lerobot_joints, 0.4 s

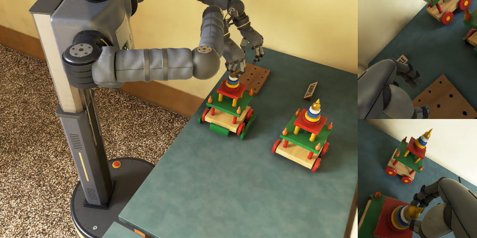R joints 90 -8 -95 85 61 -107 126, 489 104 257, 0 1 -100, 81 -59 -1, 16, tips 15 31 123, 24 64 125, 6 61 124, -10 43 56, -22 42 51. L joints 50 67 -62 94 78 -45 -6, 559 351 152, 0 0 -100, -88 48 0, 40, tips 15 -19 124, 24 -74 125, 7 -74 125, -10 -40 66, -22 -39 59. Torso joints 783. Base. Camera 447 -990 1101, -10 69 -71, 99 15 0
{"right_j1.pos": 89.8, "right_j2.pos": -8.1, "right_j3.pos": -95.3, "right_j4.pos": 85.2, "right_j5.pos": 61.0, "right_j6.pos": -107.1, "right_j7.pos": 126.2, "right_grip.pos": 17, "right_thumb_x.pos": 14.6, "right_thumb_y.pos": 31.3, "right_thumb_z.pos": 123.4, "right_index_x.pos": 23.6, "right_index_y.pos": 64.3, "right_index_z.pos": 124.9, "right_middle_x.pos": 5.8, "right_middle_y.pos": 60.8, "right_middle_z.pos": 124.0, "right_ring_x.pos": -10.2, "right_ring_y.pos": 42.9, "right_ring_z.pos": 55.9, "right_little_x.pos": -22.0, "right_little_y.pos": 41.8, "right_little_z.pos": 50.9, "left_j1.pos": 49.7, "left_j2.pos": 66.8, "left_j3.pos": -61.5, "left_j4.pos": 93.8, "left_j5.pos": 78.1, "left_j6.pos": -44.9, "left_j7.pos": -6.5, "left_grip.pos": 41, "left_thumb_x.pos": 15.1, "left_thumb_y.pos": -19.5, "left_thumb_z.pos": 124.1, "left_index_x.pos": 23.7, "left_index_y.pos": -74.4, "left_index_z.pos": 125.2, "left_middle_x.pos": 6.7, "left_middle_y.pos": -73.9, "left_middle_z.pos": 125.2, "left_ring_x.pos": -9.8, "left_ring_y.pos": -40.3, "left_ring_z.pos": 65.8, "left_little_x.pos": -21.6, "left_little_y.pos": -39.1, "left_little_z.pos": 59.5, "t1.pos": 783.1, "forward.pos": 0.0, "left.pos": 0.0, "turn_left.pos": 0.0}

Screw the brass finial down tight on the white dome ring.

{"right_j1.pos": 90.3, "right_j2.pos": -9.6, "right_j3.pos": -96.1, "right_j4.pos": 82.6, "right_j5.pos": 62.4, "right_j6.pos": -108.4, "right_j7.pos": 128.0, "right_grip.pos": 1, "right_thumb_x.pos": 18.6, "right_thumb_y.pos": 48.3, "right_thumb_z.pos": 117.4, "right_index_x.pos": 21.7, "right_index_y.pos": 55.4, "right_index_z.pos": 122.0, "right_middle_x.pos": 5.9, "right_middle_y.pos": 56.8, "right_middle_z.pos": 122.0, "right_ring_x.pos": -10.7, "right_ring_y.pos": 42.6, "right_ring_z.pos": 55.5, "right_little_x.pos": -21.6, "right_little_y.pos": 41.8, "right_little_z.pos": 50.9, "left_j1.pos": 49.8, "left_j2.pos": 66.8, "left_j3.pos": -61.4, "left_j4.pos": 93.6, "left_j5.pos": 78.4, "left_j6.pos": -45.1, "left_j7.pos": -6.7, "left_grip.pos": 41, "left_thumb_x.pos": 15.2, "left_thumb_y.pos": -19.3, "left_thumb_z.pos": 124.1, "left_index_x.pos": 23.6, "left_index_y.pos": -74.4, "left_index_z.pos": 125.2, "left_middle_x.pos": 6.6, "left_middle_y.pos": -74.1, "left_middle_z.pos": 125.2, "left_ring_x.pos": -9.9, "left_ring_y.pos": -40.8, "left_ring_z.pos": 65.7, "left_little_x.pos": -20.6, "left_little_y.pos": -39.1, "left_little_z.pos": 59.1, "t1.pos": 782.0, "forward.pos": 0.0, "left.pos": 0.0, "turn_left.pos": 0.0}
